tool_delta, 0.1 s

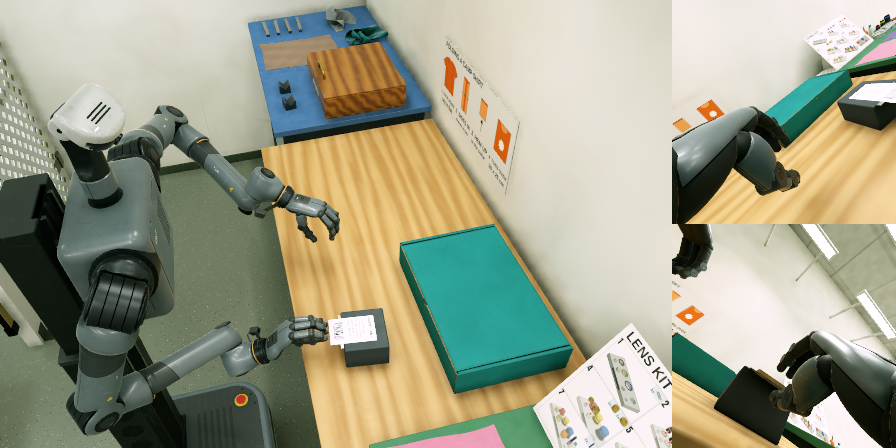R -109 1141 808, 96 27 9, 27 -96 3, 29, tips 17 24 124, 26 69 125, 6 70 125, -15 70 121. L -103 1071 1082, 31 93 -19, -93 34 14, 39, tips 17 -19 124, 26 -75 124, 6 -75 124, -15 -75 121. Base. Camera 1214, -4 69 72, 100 6 0

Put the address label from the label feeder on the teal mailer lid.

R503500501499500500499t500500500i500500500m500500500r500500500 L500500500500500500501t500500500i500500500m500501500r500500500
